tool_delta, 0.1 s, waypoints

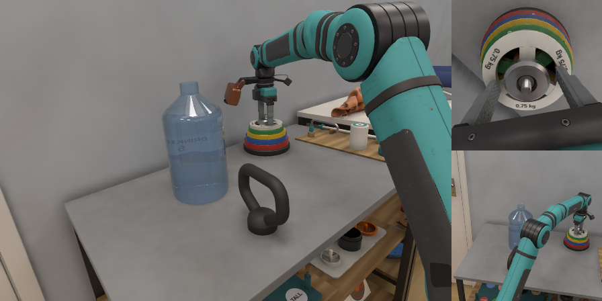R 131 276 1042, 0 100 1, 24 1 -97, 78. Base. Camera 394, -3 35 94, 100 7 0

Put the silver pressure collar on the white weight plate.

R499500499499500500499 B501500500
